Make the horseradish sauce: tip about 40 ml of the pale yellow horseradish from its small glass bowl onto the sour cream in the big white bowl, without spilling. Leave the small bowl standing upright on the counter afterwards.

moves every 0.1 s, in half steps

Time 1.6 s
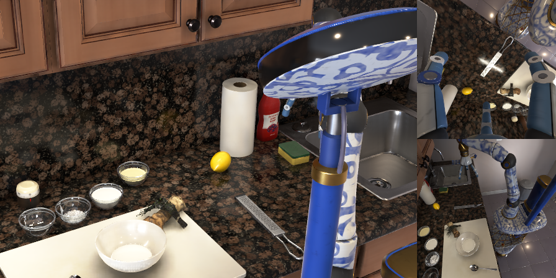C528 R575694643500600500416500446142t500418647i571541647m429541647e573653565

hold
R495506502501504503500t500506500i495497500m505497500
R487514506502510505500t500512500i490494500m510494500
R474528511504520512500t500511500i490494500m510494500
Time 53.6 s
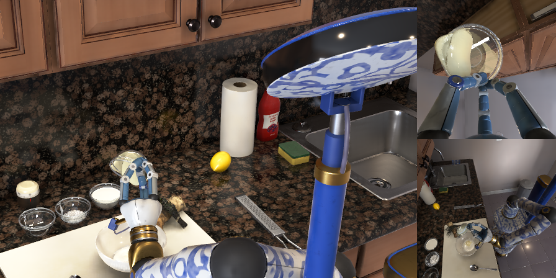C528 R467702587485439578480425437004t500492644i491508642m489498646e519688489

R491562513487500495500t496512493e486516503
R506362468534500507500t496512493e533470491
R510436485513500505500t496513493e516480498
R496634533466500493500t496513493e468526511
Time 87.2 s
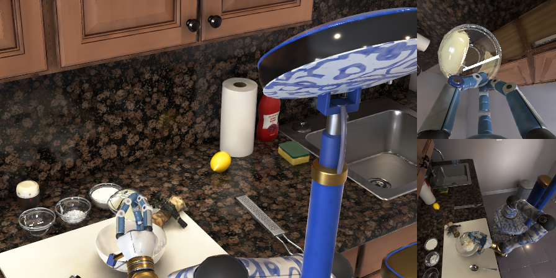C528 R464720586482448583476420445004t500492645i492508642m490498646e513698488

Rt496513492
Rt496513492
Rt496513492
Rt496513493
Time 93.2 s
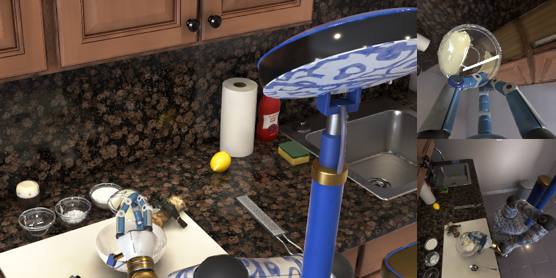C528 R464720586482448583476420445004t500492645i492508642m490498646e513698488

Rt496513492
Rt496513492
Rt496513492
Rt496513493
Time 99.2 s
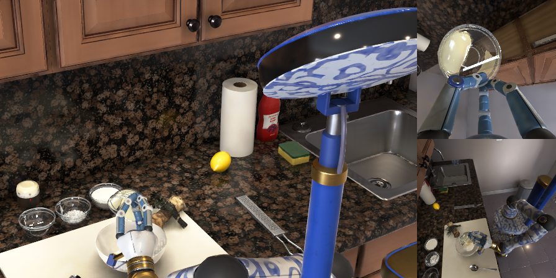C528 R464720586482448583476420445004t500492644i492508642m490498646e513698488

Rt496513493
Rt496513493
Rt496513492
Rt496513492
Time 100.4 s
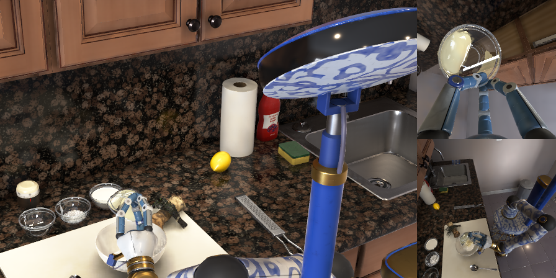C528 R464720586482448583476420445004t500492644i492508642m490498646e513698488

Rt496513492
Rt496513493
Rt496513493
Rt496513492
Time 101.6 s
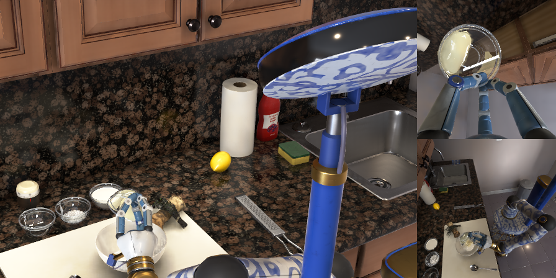C528 R464720586482448583476420445004t500492644i492508642m490498646e513698488

Rt496513492
Rt496513492
Rt496513493
Rt496513493
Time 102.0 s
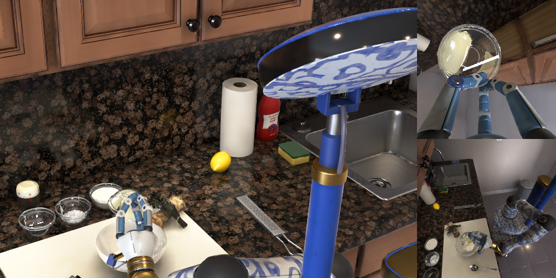C528 R464720586482448583476420445004t500492644i492508642m490498646e513698488

Rt496513493
Rt496513492
Rt496513492
Rt496513492
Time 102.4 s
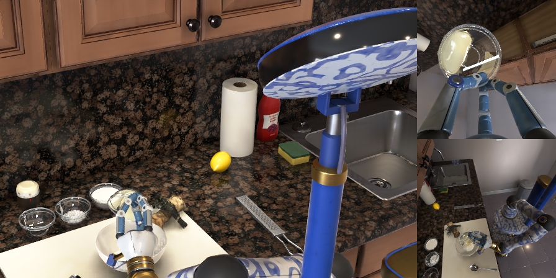C528 R464720586482448583476420445004t500492644i492508642m490498646e513698488

Rt496513492
Rt496513493
Rt496513493
Rt496513493
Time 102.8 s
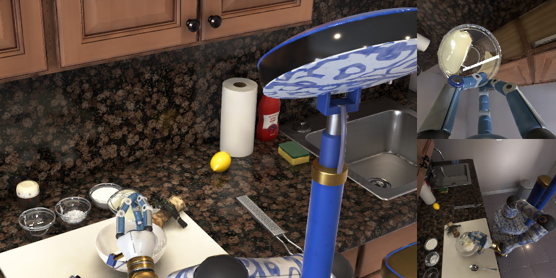C528 R464720586482448583476420445004t500492645i492508642m490498646e513698488

Rt496513492
Rt496513492
Rt496513492
Rt496513492
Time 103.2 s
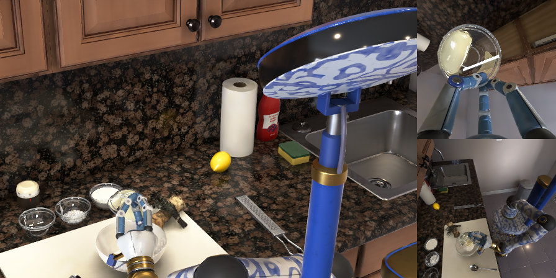C528 R464720586482448583476420445004t500492644i492508642m490498646e513698488

Rt496513493
Rt496513493
Rt496513493
Rt496513492
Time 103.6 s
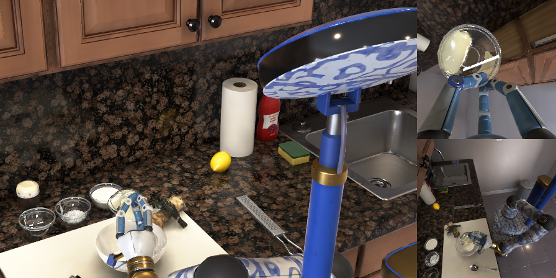C528 R464720586482448583476420445004t500492645i492508642m490498646e513698488

Rt496513492
Rt496513492
Rt496513492
Rt496513493
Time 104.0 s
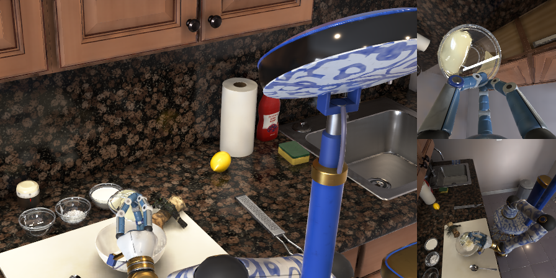C528 R464720586482448583476420445004t500492644i492508642m490498646e513698488

Rt496513493
Rt496513493
R500500500t496513492e496486516
Rt496513492e493472529
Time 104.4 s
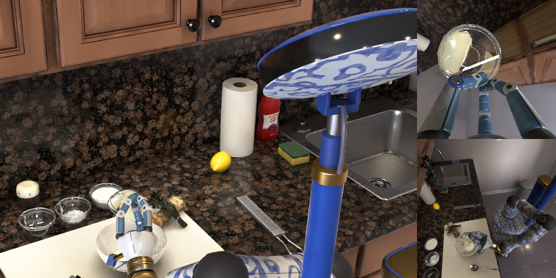C528 R464720586482448583476420445004t500492644i492508642m490498646e513697489

Rt496513492e492470533
R500496504496496500500t496513492
R505494508490494503500t496513493e516480498
R510488512481490505500t496513493e533472487
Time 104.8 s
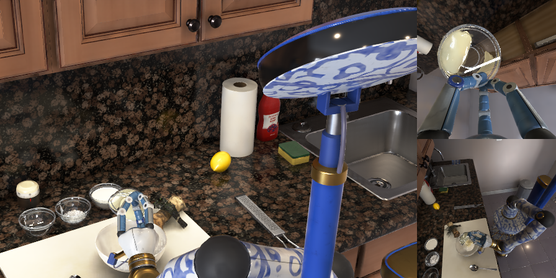C528 R464719587480452585478417448004t500492644i492508642m490498646e513691493

R511484515474486507500t496513493e546456492
R512484520469484507500t496513492e552436509
R510486523468486505500t496513492e553424529
R510486523466486504500t496513492e556418543
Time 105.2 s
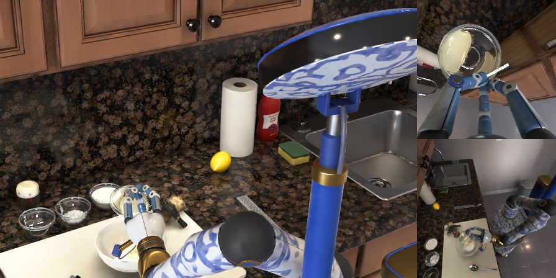C528 R466717592472471592487407466004t500492644i492508642m490498646e524679495

R510488525464488503500t496513492e560418555
R508490524464490503500t496513492e564418574
R506492524464490503500t496513493e565420592
R506494524464490503500t496513493
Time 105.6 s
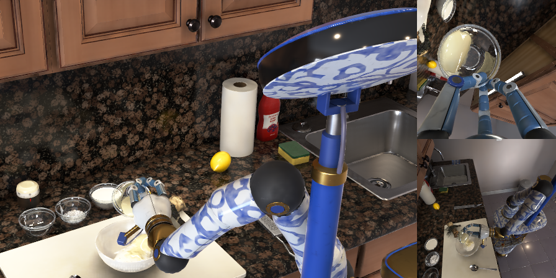C528 R468716597465495594492401491004t500492644i492508642m490498646e537662510

R506494524463492503500t496513493
R505496521463494501500t496513492
R505496521463496501500t496513492
R504498523463498501500t496513492
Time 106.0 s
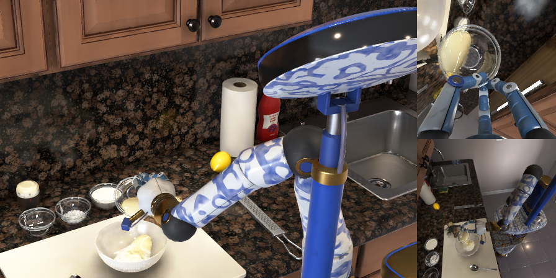C528 R469716601462519590493402518004t500492644i492508642m490498646e551652526

R503500520463500501500t496513492
R505502519463500501500t496513492
R506502517463502503500t496513493
R506504517461504502500t496513493
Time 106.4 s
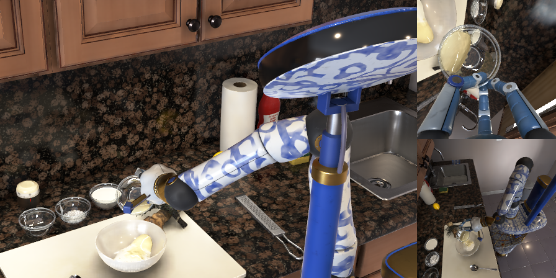C528 R470718606462542582494410544004t500492644i492508642m490498646e561650540

R505506515463506501500t496513493
R508508512463508501500t496513492
R510508512463508503500t496513492
R511508511464510503500t496513492
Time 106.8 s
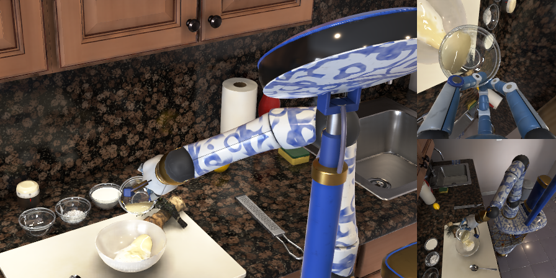C528 R472720608466563570498425566004t500492645i492508642m490498646e566650546

R512510509464512503500t496513492e506500507
R513510505464514503500t496513492e503500503
R514510503466514506500t496513492e502500505
R515510501467514507500t496513492e505502510
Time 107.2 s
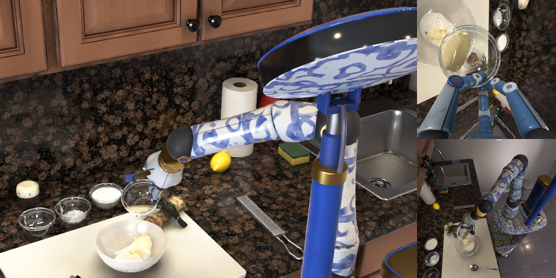C528 R475723608469577555508444583004t500492644i492508642m490498646e567650547

R515510499467516507500t496513492e510504523
R517512496467518509500t496513492e517506541
R517514494467518509500t496513492e524508554
R517512494469520509500t496513492e530512561
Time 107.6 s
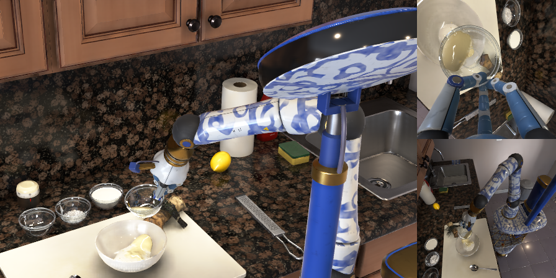C528 R478726607470587540522466591004t500492644i492508642m490498646e570651555

R516512491470520510500t496513492e532516562
R514512491475518510500t496513492e532516555
R512510490477516508500t496513492e528516549
R509506493484512507500t496513492e520514538
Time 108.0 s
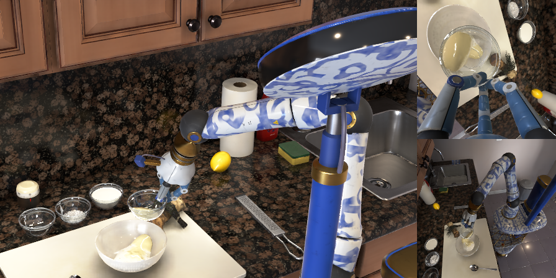C528 R481729605469591528536484592004t500492644i492508642m490498646e576654566

R506502496490508505500t496513492e514510525
Rt496513492
Rt496513492
R500500500t496513492
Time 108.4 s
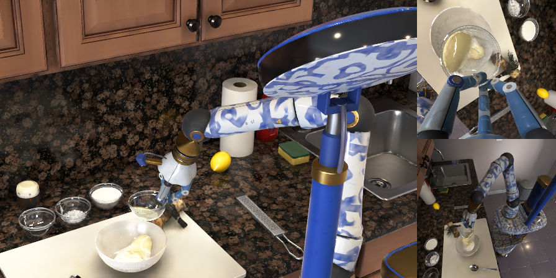C528 R481729604468591526538487592004t500492644i492508642m490498646e578655569

Rt496513492
Rt496513492
Rt496513492
Rt496513492
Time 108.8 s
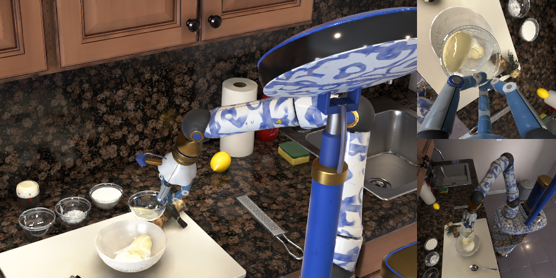C528 R481729604468591526538487592004t500492644i492508642m490498646e578655569

R500500500t496513492
Rt496513492
Rt496513492
Rt496513492
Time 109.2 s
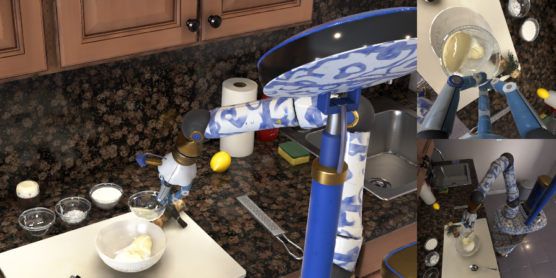C528 R481730604468591526538487592004t500492644i492508642m490498646e578655569

Rt496513492
R499500508t496513492
R496500522500502500500t496513492
R490502548500508500500t496513492
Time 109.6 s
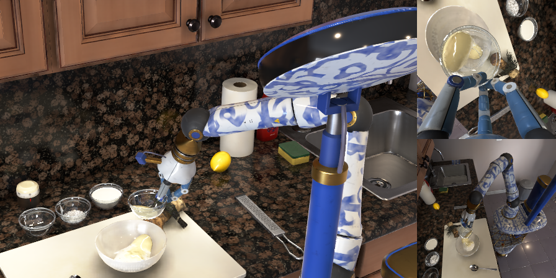C528 R481730607469591527539487591004t500492644i492508642m490498646e577655570

R484504575500512500500t496513492
R480506595499514502500t496513492
R479508604501514503500t496513492
R481508606502514501500t496513492
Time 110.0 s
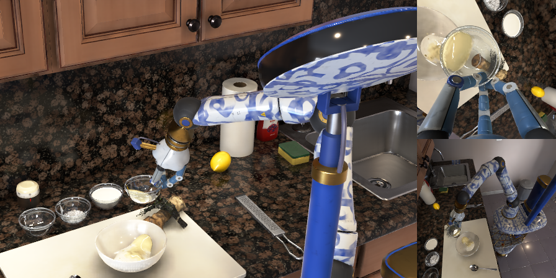C528 R477732627471591529548488587004t500492644i492508642m490498646e571660580

R480508608502516501500t496513492
R480510608503516503500t496513492
R479510605503516503500t496513492
R479510605504516501500t496513492
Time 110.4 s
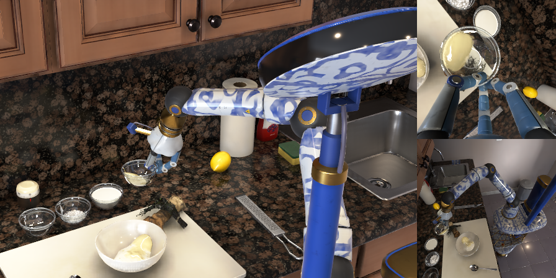C528 R473735650475591532557488581004t500492645i492508642m490498646e563669593

R478514607504516501500t496513492
R481518606503516503500t496513492
R481522606503514503500t496514492
R479528604505514504500t496514492
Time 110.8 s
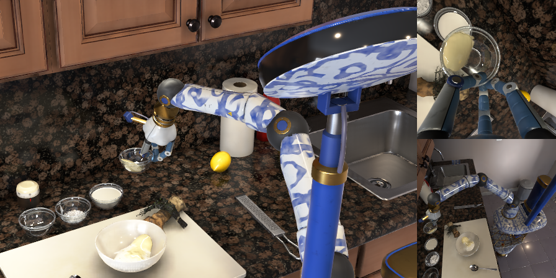C528 R468739672478591535566488574004t500492645i492508642m490498646e552682603

R478534601506516502500t496514492
R480546595504516501500t496514492
R481560587503516503500t496514492
R487570568505514504500t496514492
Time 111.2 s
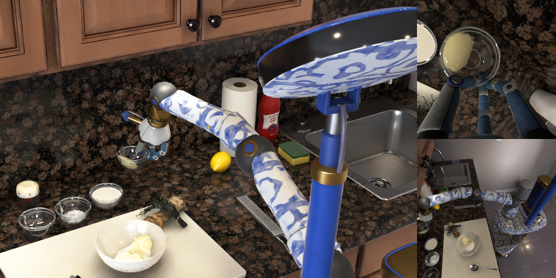C528 R465751690481591538574488567004t500492645i492508642m490498646e535702608

R492572544506510502500t496514492
R497562525t496514492
R498548512t496514492
R500534506t496514492
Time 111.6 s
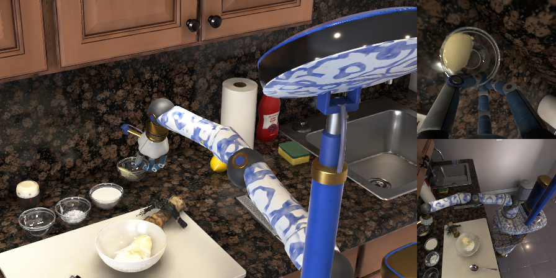C528 R464763695482590540576487564005t500492645i492508642m490498646e530711609

R501526503t496514492
R502518501t496514492
R500510500t496514492
R500506500t496514492
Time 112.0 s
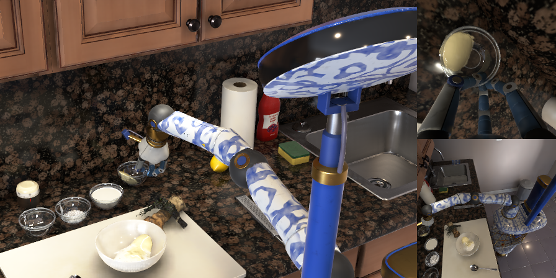C528 R464767695482590540576486564004t500492645i492508642m490498646e531712610

Rt496514492
Rt496513492
Rt496513492
Rt497513492i483480480m539497472
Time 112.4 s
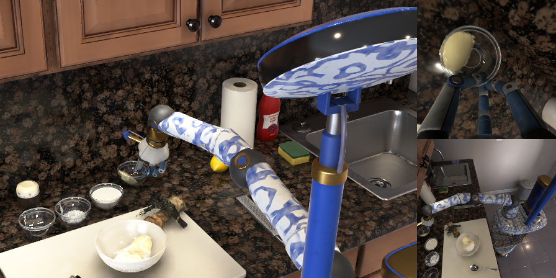C528 R464767695482590540576486564004t500492644i492508642m490498646e532712611

Rt498506497i491490492m520495488
Rt500499500i500499500m501500500
Rt500499500i501500500m500501500
Rt500499500i502500500m500501500
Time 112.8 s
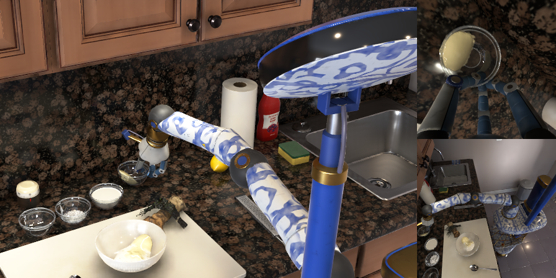C528 R464767695482590540576487564008t500490645i493510643m487498647e532712611

Rt500498499i502500499m500502499
Rt500497500i503500500m499502499
Rt500492501i512504502m496507499
Rt500490502i516500503m497506500
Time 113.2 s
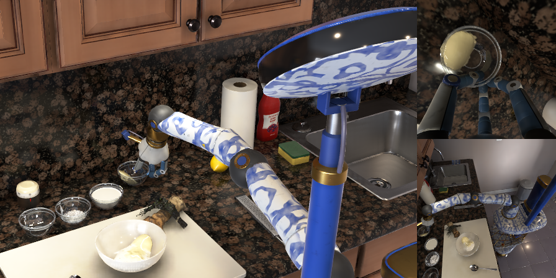C528 R464767695482590540576487564012t500485645i499512644m485502646e532712611

R500500500i516498503m499507501
Rt500498501i512497502
R500500500t500495500i512503501m496506500
R502500501t500493500i515503501m494505500
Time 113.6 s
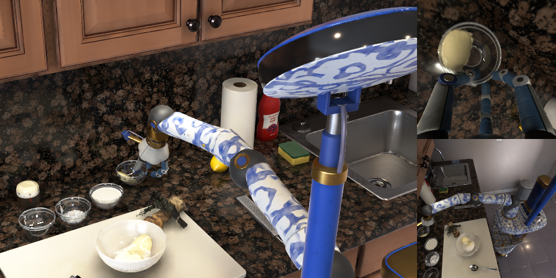C528 R464767695482590540576487564024t500478646i515511646m483509647e532713611

R504500500t500493500i514503501
R506498500t500497500i507501500m497503500
R506498500i499500500
Rt500502500
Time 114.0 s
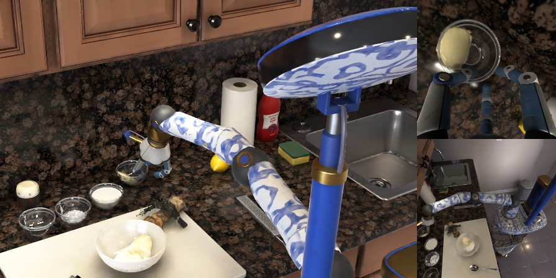C528 R465767695482590540576487564037t500473646i524513647m479512647e533712611

R503494499i496498499m503498499
R503484499t500506498i494496497m507496497
R506466496t500504499i496498498m505497498
R508446490t500500501i501501501m497502501
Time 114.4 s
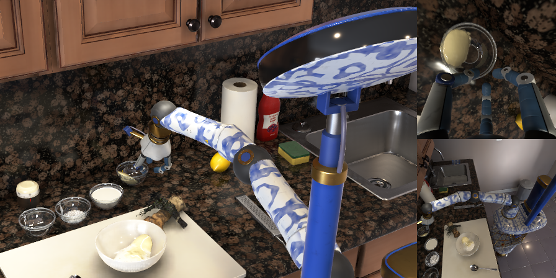C528 R466762695482590541576487564026t500478645i518511644m484509645e534710611

R514432475t500498501
R518426458
R523432440t500499500
R525444428m499500500
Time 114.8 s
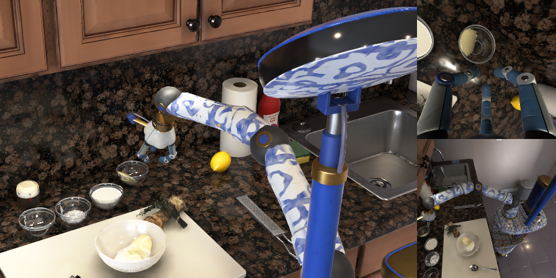C528 R470748685481589541576486564033t500475646i521512646m479513647e543695609

R525460424e553420467
R522472427e542432465
R518484443e530452473
R512492462e519472484
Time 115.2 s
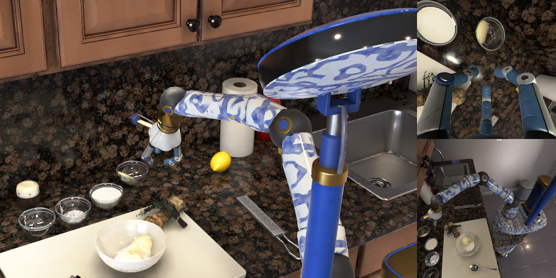C528 R474743672481589541576486564034t500475646i521512646m478512647e553681602

R506498479e509488493
Re503498499
hold
hold
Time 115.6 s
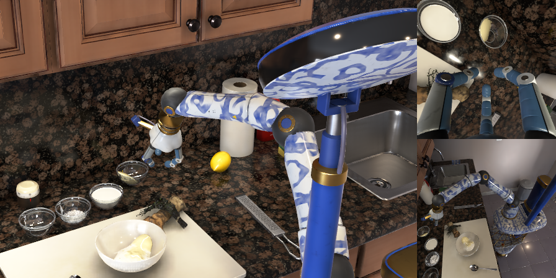C528 R474742670481589541576487564034t500475646i521512646m478512647e554679601

hold
hold
hold
hold
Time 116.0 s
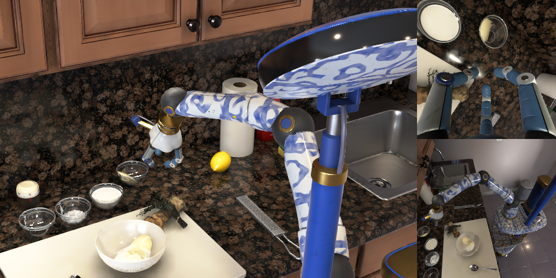C528 R474742670481590540576487564034t500475646i521512646m478512647e554679601

hold
hold
hold
hold
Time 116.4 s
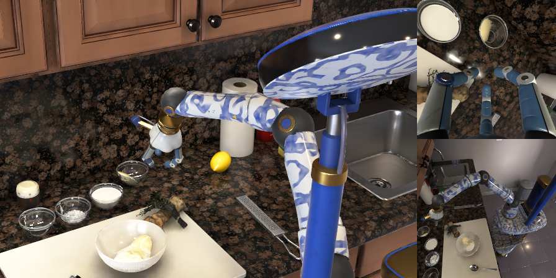C528 R474742670481590540576487564034t500475646i521512646m478512647e554679601

hold
hold
hold
hold
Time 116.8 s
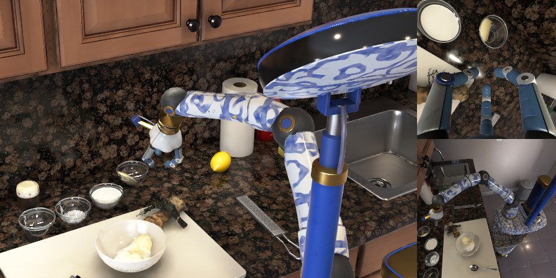C528 R474742670481590540576487564034t500475646i521512646m478512647e554679601

done
